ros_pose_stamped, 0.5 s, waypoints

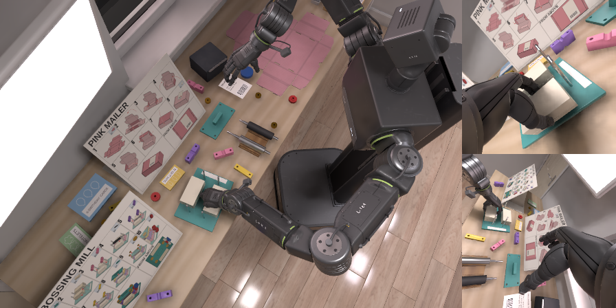R 462 -122 328, 0 0 -100, 91 41 0, 81, tips 13 -10 103, 18 89 104, 3 90 105, -11 90 102, -24 88 86. L 575 198 52, 0 0 -100, -90 44 0, 46, tips 13 -8 104, 19 -67 105, 4 -67 105, -9 -36 47, -18 -35 42. Base. Camera 562 492 1178, -5 -38 -92, -100 7 2
right_pose: {position: {x: 0.4623, y: -0.1216, z: 0.3276}, orientation: {x: -0.544, y: -0.839, z: 0.001, w: 0.000}}
right_gripper: {position: 0.0806}
right_thumb: {thumb_x: 0.0126, thumb_y: -0.0104, thumb_z: 0.1033}
right_index: {index_x: 0.0177, index_y: 0.0890, index_z: 0.1043}
right_middle: {middle_x: 0.0033, middle_y: 0.0896, middle_z: 0.1053}
right_ring: {ring_x: -0.0105, ring_y: 0.0899, ring_z: 0.1022}
right_little: {little_x: -0.0237, little_y: 0.0878, little_z: 0.0858}
left_pose: {position: {x: 0.5752, y: 0.1975, z: 0.0523}, orientation: {x: 0.529, y: -0.849, z: 0.001, w: 0.001}}
left_gripper: {position: 0.0465}
left_thumb: {thumb_x: 0.0132, thumb_y: -0.0078, thumb_z: 0.1045}
left_index: {index_x: 0.0194, index_y: -0.0668, index_z: 0.1051}
left_middle: {middle_x: 0.0044, middle_y: -0.0669, middle_z: 0.1054}
left_ring: {ring_x: -0.0086, ring_y: -0.0360, ring_z: 0.0472}
left_little: {little_x: -0.0183, little_y: -0.0348, little_z: 0.0424}
base: {forward: 0.0000, left: 0.0000, turn_left: 0.000}

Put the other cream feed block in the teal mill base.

right_pose: {position: {x: 0.4623, y: -0.1216, z: 0.3276}, orientation: {x: -0.544, y: -0.839, z: 0.000, w: 0.001}}
left_pose: {position: {x: 0.5749, y: 0.1974, z: 0.0477}, orientation: {x: 0.529, y: -0.849, z: 0.002, w: 0.001}}
left_gripper: {position: 0.0317}
left_thumb: {thumb_x: 0.0134, thumb_y: -0.0249, thumb_z: 0.1019}
left_index: {index_x: 0.0193, index_y: -0.0589, index_z: 0.1036}
left_middle: {middle_x: 0.0043, middle_y: -0.0589, middle_z: 0.1035}
left_ring: {ring_x: -0.0089, ring_y: -0.0354, ring_z: 0.0471}
left_little: {little_x: -0.0180, little_y: -0.0348, little_z: 0.0423}
base: {forward: 0.0001, left: 0.0000, turn_left: 0.000}
